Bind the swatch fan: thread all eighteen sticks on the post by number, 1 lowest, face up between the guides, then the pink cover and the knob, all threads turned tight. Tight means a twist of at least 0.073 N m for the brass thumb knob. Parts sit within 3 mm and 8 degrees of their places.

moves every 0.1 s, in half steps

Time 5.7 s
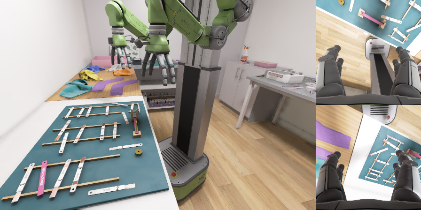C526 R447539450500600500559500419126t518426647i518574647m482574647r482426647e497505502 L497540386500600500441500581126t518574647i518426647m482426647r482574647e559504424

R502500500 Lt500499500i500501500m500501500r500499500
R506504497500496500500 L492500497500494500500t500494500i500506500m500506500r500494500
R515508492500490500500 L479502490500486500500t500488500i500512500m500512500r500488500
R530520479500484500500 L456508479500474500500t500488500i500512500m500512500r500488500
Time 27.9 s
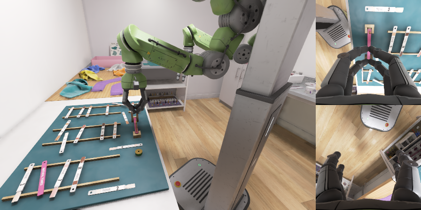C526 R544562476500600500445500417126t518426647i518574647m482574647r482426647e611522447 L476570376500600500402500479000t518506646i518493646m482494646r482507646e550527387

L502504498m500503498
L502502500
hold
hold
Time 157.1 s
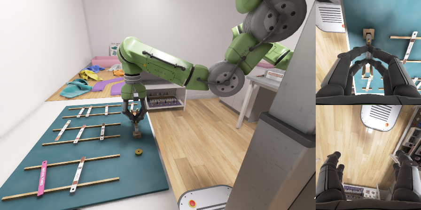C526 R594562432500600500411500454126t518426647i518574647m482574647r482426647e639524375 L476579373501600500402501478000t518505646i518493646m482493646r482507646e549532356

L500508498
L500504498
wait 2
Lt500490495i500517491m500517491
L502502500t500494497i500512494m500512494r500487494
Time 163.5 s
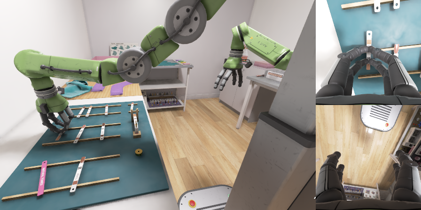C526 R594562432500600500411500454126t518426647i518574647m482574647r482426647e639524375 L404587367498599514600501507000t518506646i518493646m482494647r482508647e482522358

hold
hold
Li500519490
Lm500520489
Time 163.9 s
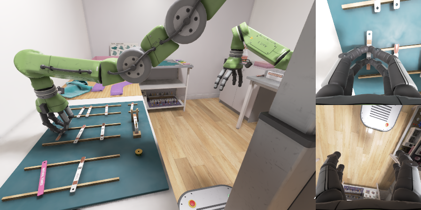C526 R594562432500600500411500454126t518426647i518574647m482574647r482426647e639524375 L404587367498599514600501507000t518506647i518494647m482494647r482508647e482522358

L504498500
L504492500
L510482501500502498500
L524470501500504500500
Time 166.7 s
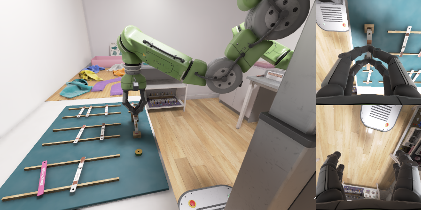C526 R594562432500600500411500454126t518426647i518574647m482574647r482426647e639523375 L476571376500600500402500479000t518506647i518494647m482494647r482508647e547529356

hold
L502502500
L502502500
hold
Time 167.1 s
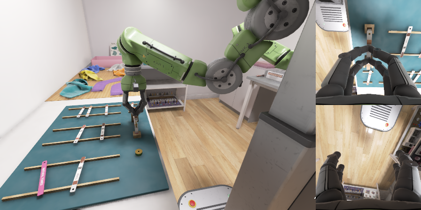C526 R594562432500600500411500454126t518426647i518574647m482574647r482426647e639523375 L476572376500600500402500478000t518506647i518494647m482494647r482508647e547529356

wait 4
L500500498
hold
L500500500
L500500500
hold
hold
L500500500
L500504500
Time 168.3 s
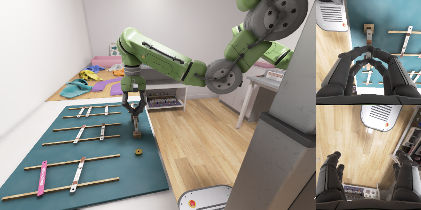C526 R594562432500600500411500454126t518426647i518574647m482574647r482426647e639523375 L476572376500600500402500478000t518506647i518494647m482494647r482508647e547529356

L500508500
L500510498
L502516498
L502522500
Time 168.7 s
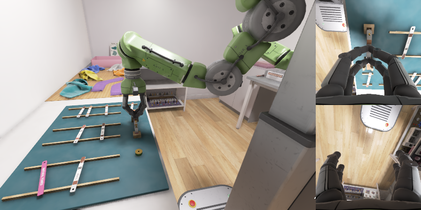C526 R594562432500600500411500454126t518426647i518574647m482574647r482426647e639523375 L476575376500600500402500479000t518506647i518494647m482494647r482508647e547531356

L500524500
L500522498
L502516498
L502508498
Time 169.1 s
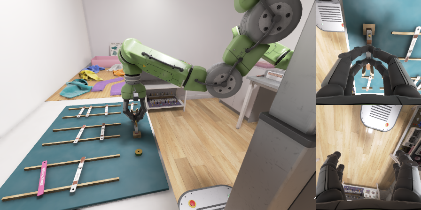C526 R594562432500600500411500454126t518426647i518574647m482574647r482426647e639523375 L476580376500600500402500478000t518506647i518494647m482494647r482508647e548532355

L500502500
hold
Le506486499
hold
hold
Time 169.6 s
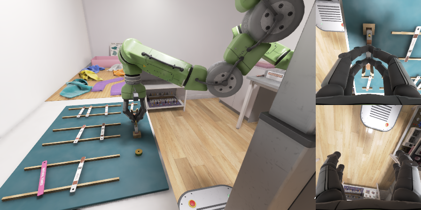C526 R594562432500600500411500454126t518426647i518574647m482574647r482426647e639523375 L476580376500600500402500478000t518506647i518494647m482494647r482508647e548532355

Lr500480490
L502504498t500492495i500513493m500514492r500486492
Lt500500498i500502498m500502497r500496497
L502500498t500506500i500494500m500494499r500503499
L500484500t500507500i500493500m500493500r500504500
L496464502t500505501m500492501r500506501
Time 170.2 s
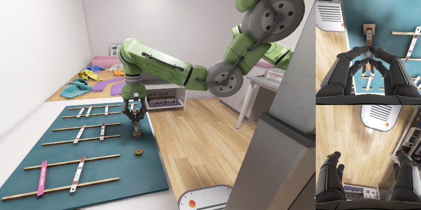C526 R594562432500600500411500454126t518426647i518574647m482574647r482426647e639523375 L476579376500600500402500478004t518510646i518490646m482491646r482510646e548531355

L474452513m500496501r500503501
L449450525m500499500
Re500502500 L424472536e417480526
L409502545
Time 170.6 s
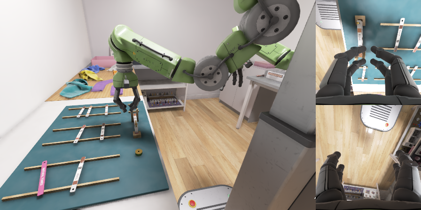C526 R594561432500600500411500454126t518426647i518574647m482574647r482426647e639523375 L466570381501600500402500478009t518513647i518487646m482487647r482513647e536527359

L404516548
L404518548500498502500
L404518548
L404518548
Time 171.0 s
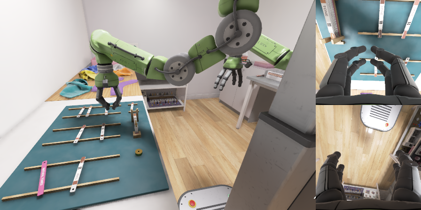C526 R594562432500600500411500454126t518426647i518574647m482574647r482426647e639523375 L444574391501600499403501478009t518513647i518487646m482487647r482513647e515526367

L405518546
L407518547502498502500
L407518547
L413518543
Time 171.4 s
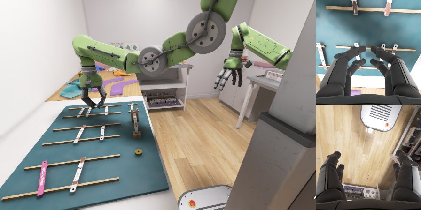C526 R594562432500600500411500454126t518426647i518574647m482574647r482426647e639523375 L423579401502600499403502477009t518512647i518487646m482487647r482513647e494520375

L430520535
L453522525
L477518512
L494512501
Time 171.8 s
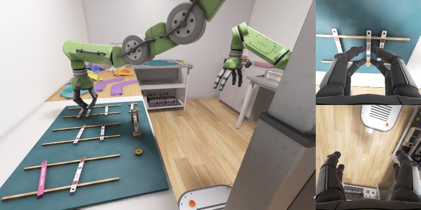C526 R594562432500600500411500454126t518426647i518574647m482574647r482426647e639523375 L412583407501600499403501477009t518512647i518487646m482487647r482513647e483513380

L502510498
L504506498
L502502498
hold
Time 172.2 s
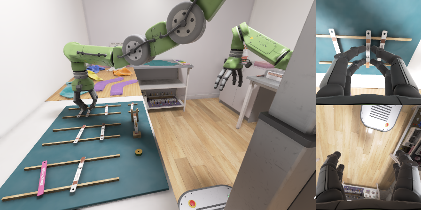C526 R594562432500600500411500454126t518426647i518574647m482574647r482426647e639523375 L412585407501600499403500477009t518512647i518487646m482487647r482513647e483514380

hold
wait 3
L504496498
hold
hold
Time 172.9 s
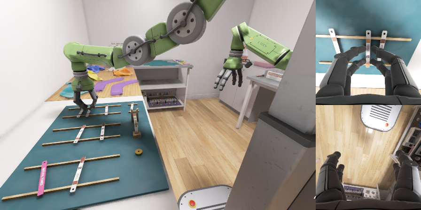C526 R594562432500600500411500454126t518426647i518574647m482574647r482426647e639523375 L412585407501600500403500477009t518512647i518487646m482487647r482513647e483514380

hold
L504504498
L506510497
L504512498
L502510498
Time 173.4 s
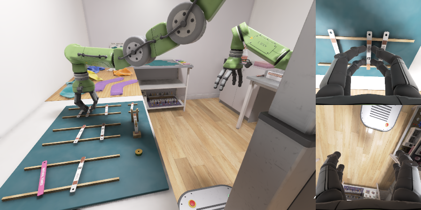C526 R594562432500600500411500454126t518426647i518574647m482574647r482426647e639523375 L412587407501600499403501477009t518512647i518487646m482487647r482513647e484515380

hold
hold
hold
Lt500494500i500504500m500505500r500494500
hold
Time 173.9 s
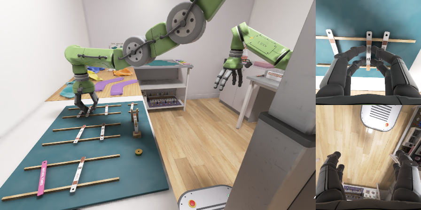C526 R594562432500600500411500454126t518426647i518574647m482574647r482426647e639523375 L412588407501600499403500477008t518512647i518487646m482488647r482512647e484515380

Li500504500m500505500r500494500
Lt500499499i500501500m500501499r500498499
Lt500495497i500507497m500508496r500492496
Lt500494497i500508496m500509496r500490495
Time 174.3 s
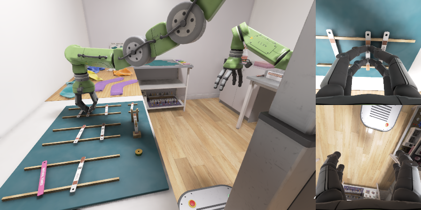C526 R594562432500600500411500454126t518426647i518574647m482574647r482426647e639523375 L412587407500600500403500477000t518507646i518491646m482491646r482508647e483515380

Lt500494498i500508497m500509497r500490496
Lt500495498i500508496m500510496r500490495
Lt500494498i500510496m500511496r500489495
Lt500493497i500511495m500512495r500487494
Li500512494m500513493r500486493
L504494498t500492496i500514494m500515493r500485493
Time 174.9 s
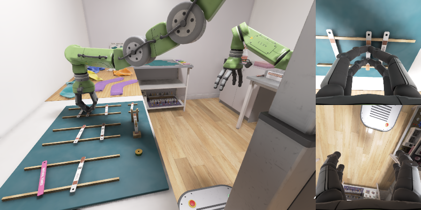C526 R594562432500600500411500454126t518426647i518574647m482574647r482426647e639523375 L412587407501600500403500477000t518505646i518492646m482492646r482507646e483515380

L508480497t500491495i500515493m500516492r500483492
L526468487t500490495i500516492m500517492r500482491
L553462471
L579466458
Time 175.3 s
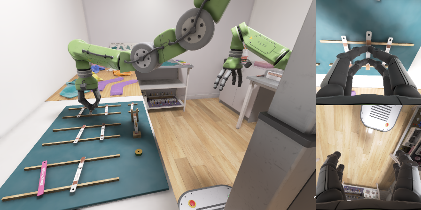C526 R594562432500600500411500454126t518426647i518574647m482574647r482426647e639523375 L420581403500600500403500477000t518505646i518492646m482492646r482507646e490519377

L589470453
L594476451500500500500
L591478453
L589478453
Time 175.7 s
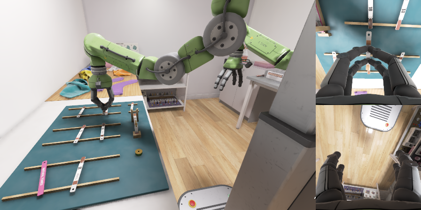C526 R594562432500600500411500454126t518426647i518574647m482574647r482426647e639523375 L440576393499600500403499477000t518505646i518492646m482492646r482507646e510527369

L590478451
L594478451
L594478451500502498500
L591480453
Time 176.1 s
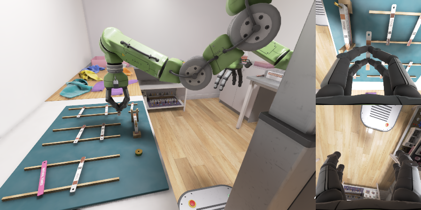C526 R594562432500600500411500454126t518426647i518574647m482574647r482426647e639523375 L460571383499600501403499478000t518505646i518492646m482492646r482507646e529529361

L589482453
L577488460
L560498468
L538504480
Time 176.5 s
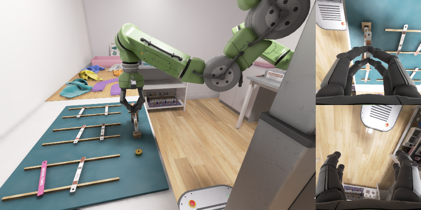C526 R594562432500600500411500454126t518426647i518574647m482574647r482426647e639523375 L475569376499600501403499478000t518505646i518492646m482492646r482507646e545527356

L517508490
L502510496498500498500
L498508500
L500506500
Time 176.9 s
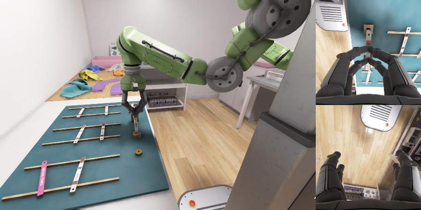C526 R594562432500600500411500454126t518426647i518574647m482574647r482426647e639523375 L475571375500600500403500478000t518505646i518492646m482492646r482507646e547528356

hold
L502502498
hold
hold
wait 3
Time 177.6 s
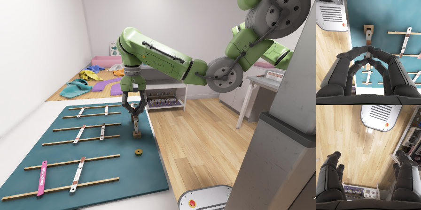C526 R594562432500600500411500454126t518426647i518574647m482574647r482426647e639523375 L476572375500600500403500478000t518505646i518492646m482492646r482507646e547528356

L500500500
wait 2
L500502500
L500504502500502500500
L500506502
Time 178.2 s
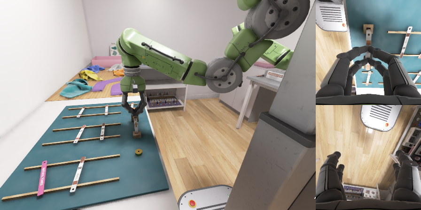C526 R594562432500600500411500454126t518426647i518574647m482574647r482426647e639523375 L475573375500600500402500479000t518505646i518492646m482492646r482507646e547528356

L502510500
L502516498
L500520498
L500520498
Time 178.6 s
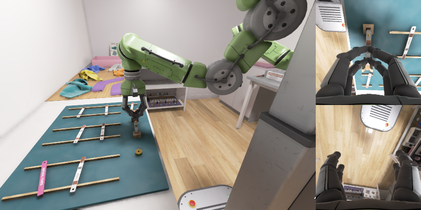C526 R594562432500600500411500454126t518426647i518574647m482574647r482426647e639523375 L475577375500600500402500479000t518505646i518492646m482492646r482507646e547530356

L502520500
L502514500
L500508498
hold
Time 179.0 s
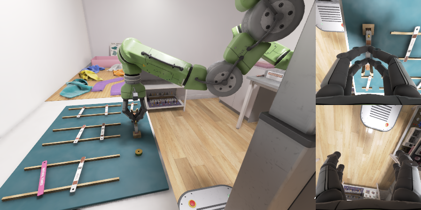C526 R594562432500600500411500454126t518426647i518574647m482574647r482426647e639523375 L475579375500600500402500479000t518505646i518492646m482492646r482507646e548531355

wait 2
L502500500t500492495i500514493m500515492r500484492
L502502500t500498498i500507497m500507496r500492496
Lt500505500i500498500m500498499r500502499
L500498498t500508501i500495501m500495500r500506500
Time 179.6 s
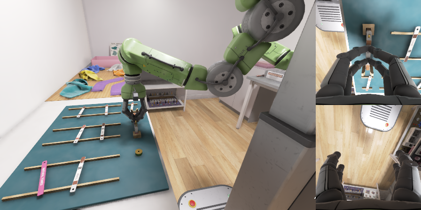C526 R594562432500600500411500454126t518426647i518574647m482574647r482426647e639523375 L476580375500600500402500479000t518507645i518492645m482492645r482507646e548531355

L500484498m500494501r500506500
L498468502m500496501
L484452514500502500500
L465446529500504500500
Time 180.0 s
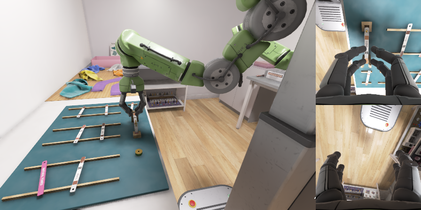C526 R594561432500600500411500454126t518426647i518574647m482574647r482426647e639523375 L473572378500600500402500480009t518513646i518488646m482487646r482513646e546529356

L447472545500506500500
L435504560500508500500
L440522574500508500500
L453526586502508500500
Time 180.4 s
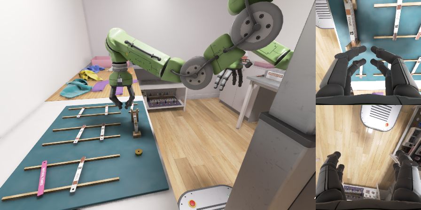C526 R594561432500600500411500454126t518426647i518574647m482574647r482426647e639523375 L460573392501600499401501485009t518513646i518488646m482487646r482513646e530528362

L479528590502508500500
L500526595502506502500
L522526593502506502500
L535524584502508502500
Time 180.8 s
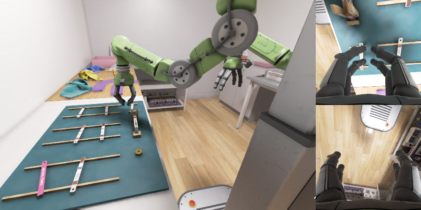C526 R594562432500600500411500454126t518426647i518574647m482574647r482426647e639523375 L461579412501600499400501490009t518513646i518488646m482487646r482513646e523530369

L534524564
L526524543
L514520522
L506514505
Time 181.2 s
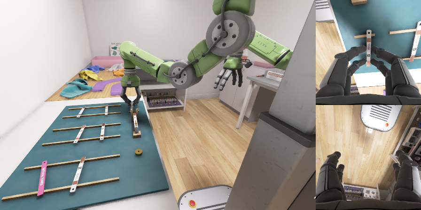C526 R594562432500600500411500454126t518426647i518574647m482574647r482426647e639523375 L465584420500600499400500492009t518513646i518488646m482487646r482513646e523532372

L500508498
L500506498
hold
hold
hold
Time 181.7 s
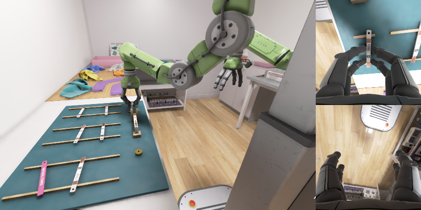C526 R594562432500600500411500454126t518426647i518574647m482574647r482426647e639523375 L465585420500600500400500492009t518513646i518488646m482487646r482513646e523533372

hold
hold
hold
L502496496
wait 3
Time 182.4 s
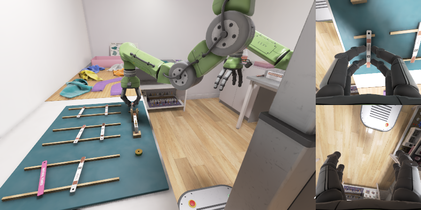C526 R594562432500600500411500454126t518426647i518574647m482574647r482426647e639523375 L465585420500600500400500492009t518513646i518488646m482487646r482513646e523533372

L502506496
L500512496
L500512496
L502510498
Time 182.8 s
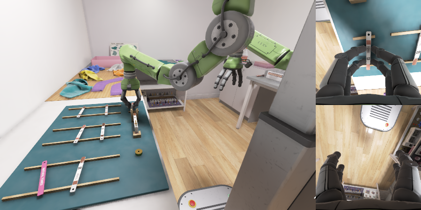C526 R594562432500600500411500454126t518426647i518574647m482574647r482426647e639523375 L465587419500600500400500492009t518513646i518488646m482487646r482513646e524533371

L502506498
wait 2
Lt500498500i500502500m500502500r500498500
Lt500496500i500505500m500504500r500496500
Lt500496500
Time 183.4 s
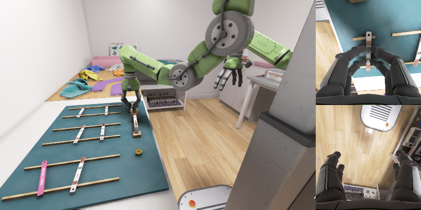C526 R594562432500600500411500454126t518426647i518574647m482574647r482426647e639523375 L465588419500600500400500492005t518511647i518489647m482489646r482511646e524534371

Lt500496500i500505500m500504500r500496500
Lt500501500i500499500m500505500r500501500
Lt500497498i500506497m500504498r500496498
Lt500494497i500510495m500508496r500492496
Li500509496m500506496r500491496
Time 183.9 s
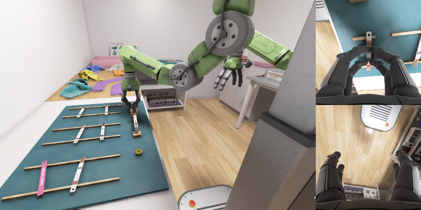C526 R594562432500600500411500454126t518426647i518574647m482574647r482426647e639523375 L465588419500600500400500492000t518508645i518493645m482493645r482509645e524534371

Lt500495498i500507497m500506497r500492497
Li500508497m500507497r500491497
Lt500495498i500509496m500508496r500490496
L500498498t500494497i500511495m500510495r500489495
L499484494t500493497i500512495m500511495r500487495
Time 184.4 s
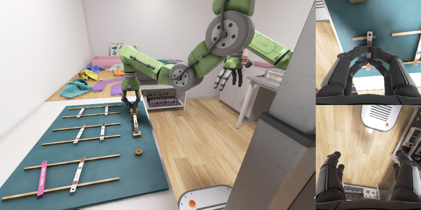C526 R594562432500600500411500454126t518426647i518574647m482574647r482426647e639523375 L465588419500600500400500492000t518507645i518494645m482493645r482509646e524534371

L495468485t500492497i500513494m500512494r500486494
L482460456502496500500t500491496i500514493m500513493r500485493
L472460423500494500500i500515492m500514493r500484492
L476462403500492500500
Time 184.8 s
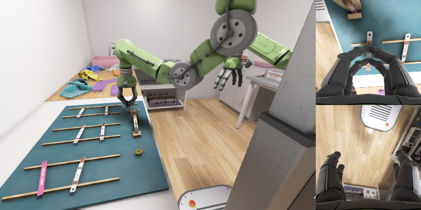C526 R594562432500600500411500454126t518426647i518574647m482574647r482426647e639523375 L461580410500600500401500490000t518507645i518494645m482494645r482509646e524532368

L489462396500490500500
L511464397498490500500
L534464401498492500500
L558466411498492500500
